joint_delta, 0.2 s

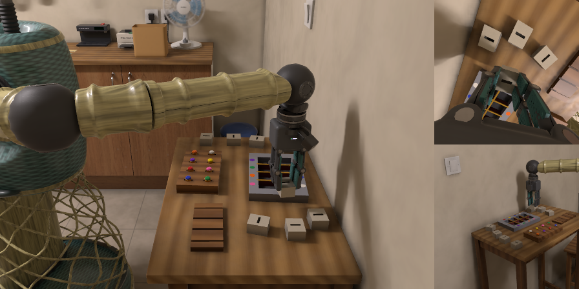R joints 105 25 78 75 105 88 -71, 886 -76 92, 0 0 -100, -87 -49 0, 34. Torso joints 504. Camera 1008 -863 571, -31 84 -45, 94 35 0

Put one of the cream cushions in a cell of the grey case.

R498473513500500506384496
